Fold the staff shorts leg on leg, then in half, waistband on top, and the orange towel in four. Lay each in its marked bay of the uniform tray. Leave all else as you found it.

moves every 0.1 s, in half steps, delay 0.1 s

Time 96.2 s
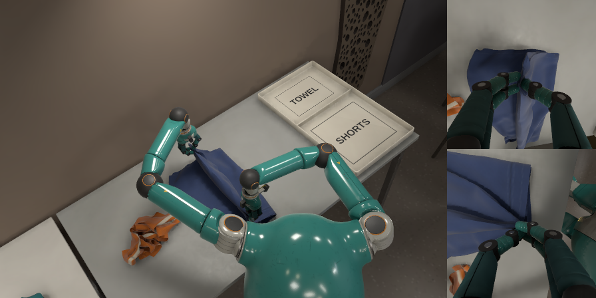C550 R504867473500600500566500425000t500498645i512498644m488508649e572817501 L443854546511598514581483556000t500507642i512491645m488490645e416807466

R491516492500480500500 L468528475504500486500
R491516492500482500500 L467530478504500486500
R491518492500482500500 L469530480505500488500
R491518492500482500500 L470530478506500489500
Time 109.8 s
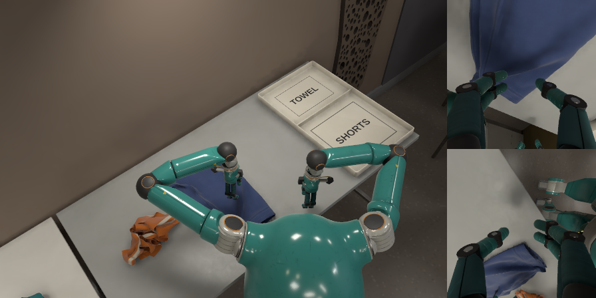C550 R559865489489599498506498400041t500470645i512528647m488528647e638823500 L494863499510599498529499596046t500532646i512469647m488469647e420810473

R515506502501504507500 L578510479499480493500i500501500m500501500
R514506504501506504500e528500486 L576512478496480493500
R511506504501506504500e523498487 L576514478496480493500i500501500m500501500
R508506501501504507500 L575514479498482494500
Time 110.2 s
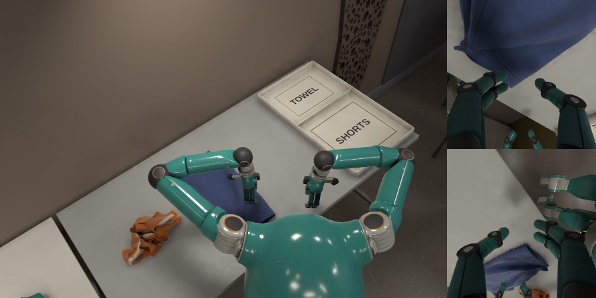C550 R562867490485599499502499400041t500470645i512528647m488528647e644823496 L511865495515599499515499599044t500531646i512470647m488470647e430814486

R507506499500504506500 L566514481498484494500
R504506499501504504500 L556514485498486494500t500499500i500501500e545508535
L540512488499490496500m500501500
R500502500500502503500 L529508490500492497500
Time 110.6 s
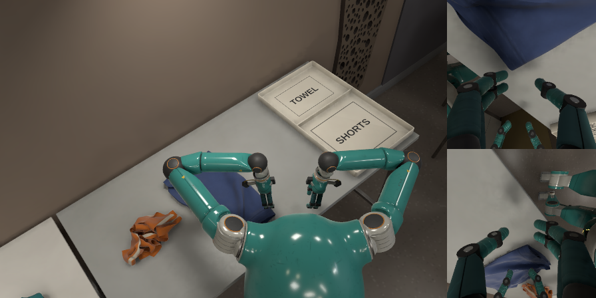C550 R564868489481598500499500400041t500470645i512528647m488528647e648824494 L525868491519598500503500600044t500531646i512470647m488470647e440816494

R500502500 L514504495
hold
hold
R500500500
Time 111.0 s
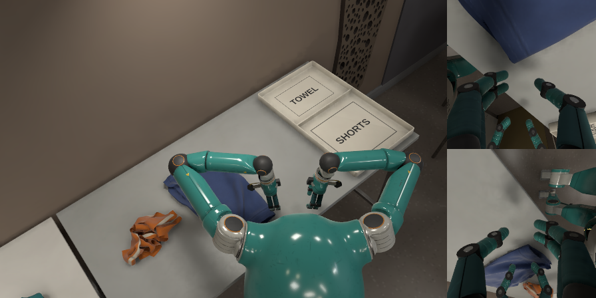C550 R564868489480598500499500400041t500470645i512528647m488528647e648825494 L527869490519598500501499600043t500530646i512471647m488471647e442816496

hold
hold
B500499503
B500498512
B499496525
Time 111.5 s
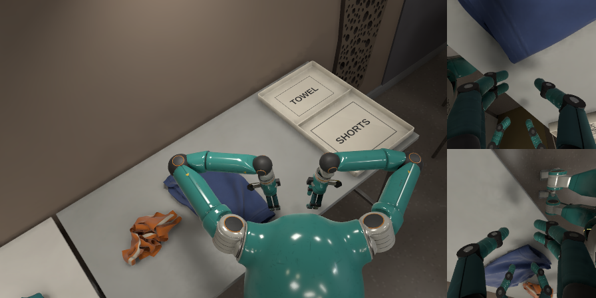C550 R563868490480598500500500400041t500470645i512528647m488528647e647825495 L526869490519598501499499600042t500530646i512471647m488471647e441817494

B498494538
B498492549
B498490559
B497489567
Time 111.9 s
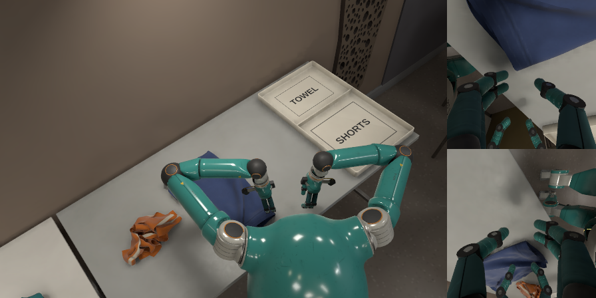C550 R555868490480598497512500401041t500470645i512528647m488528647e637825508 L519869487519598503488499599042t500530646i512471647m488471647e432817478

B497489572
B497488575
B497488575
B497488573
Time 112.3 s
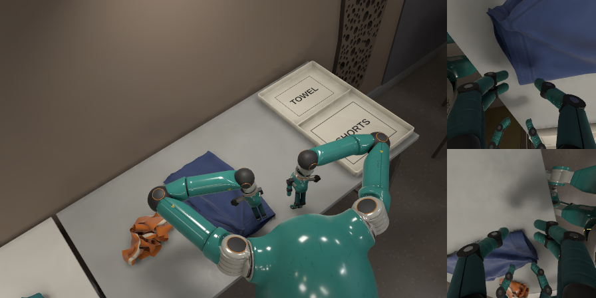C550 R542868490482598493533500406041t500470645i512528647m488528647e617825525 L507869478518598507466499594042t500530646i512471647m488471647e424817449

B497489568
B497490562
B498492554
B498494543
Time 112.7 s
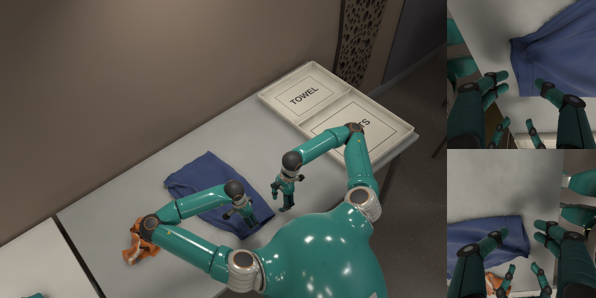C550 R530868486483598490552500414041t500470645i512528647m488528647e597825535 L498869468516598511448499585042t500530646i512471647m488471647e423817425

B499495531
B499497517
hold
hold
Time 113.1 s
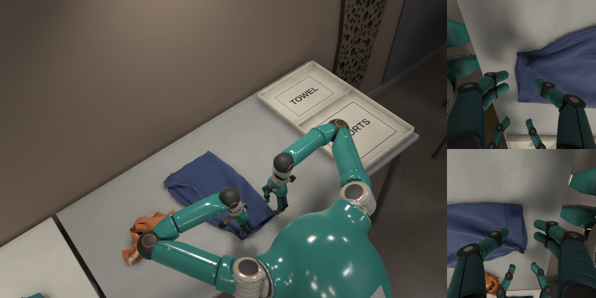C550 R525868484484598488558500419041t500470645i512528647m488528647e591825538 L495869463515598512441499581042t500530646i512471647m488471647e423817417

hold
hold
hold
R500510500501500502500 L503508500501500502500
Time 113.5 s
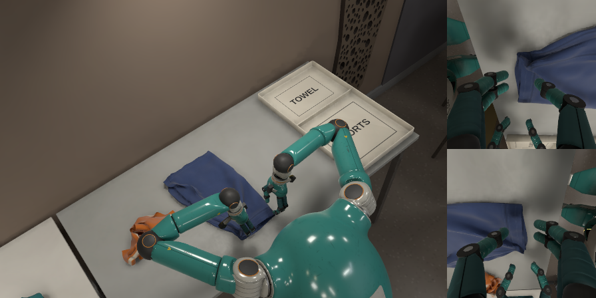C550 R525868484484598488558500419041t500470645i512528647m488528647e591825538 L495869463515598512441500581042t500530646i512471647m488471647e423817417

R497520500504500502500 L503518500503500503500
R494528500506500500500 L506528500503500503500
R493534501507500502500 L506532500504500505500
R493538501508500503500 L506536500505502506500
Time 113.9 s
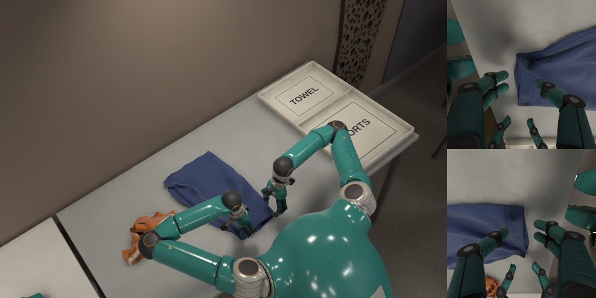C550 R524874484483598492558504419041t500470645i512528647m488528647e589828538 L496874464513598514442496581042t500530646i512471647m488471647e424820419

R494536500507500505500 L507534502505502506500
R496532501505500503500 L507530502504500505500
R496526501504502502500 L504526502503500503500
R497520500504502502500 L503520500503500503500
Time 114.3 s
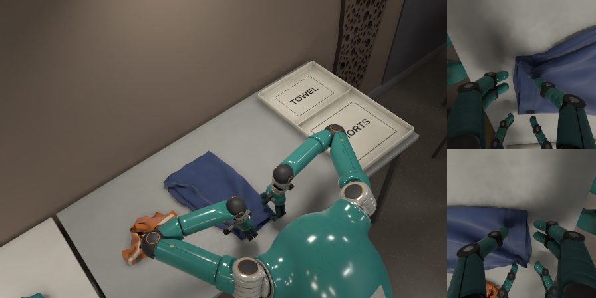C550 R523881485481598497558508419041t500470645i512528647m488528647e588832537 L497881464509598517442492581042t500530646i512471647m488471647e425824421

R499514498 L503514500
R500508500 L500506500501500502500
L500502500
hold
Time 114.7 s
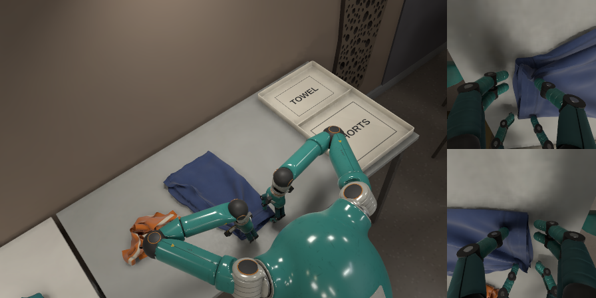C550 R523883485480598498557510419041t500470645i512528647m488528647e588834537 L498883464508598518442490581042t500530646i512471647m488471647e425826422

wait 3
L500502500
R500504500 L500506500
R498508501 L500508500
R498510501 L498508501
